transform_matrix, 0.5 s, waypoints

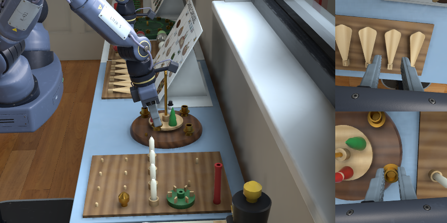R 478 -240 84, 24 2 -97, 8 -100 0, 20. L 393 185 124, 0 0 -100, 0 -100 0, 30. Base. Camera 442 -1519 743, 5 90 -44, 100 -6 -1
right matrix: 0.967 0.077 0.245 0.478 0.075 -0.997 0.018 -0.240 0.245 0.001 -0.969 0.084; gripper: 0.020
left matrix: 1.000 0.000 -0.002 0.393 0.000 -1.000 0.001 0.185 -0.002 -0.001 -1.000 0.124; gripper: 0.030
base: 0.000 0.000 0.000

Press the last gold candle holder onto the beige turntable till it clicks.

right matrix: 0.965 0.097 0.243 0.447 0.094 -0.995 0.023 -0.216 0.245 0.000 -0.970 0.065; gripper: 0.012
left matrix: 1.000 0.000 -0.002 0.394 0.000 -1.000 0.001 0.185 -0.002 -0.001 -1.000 0.124
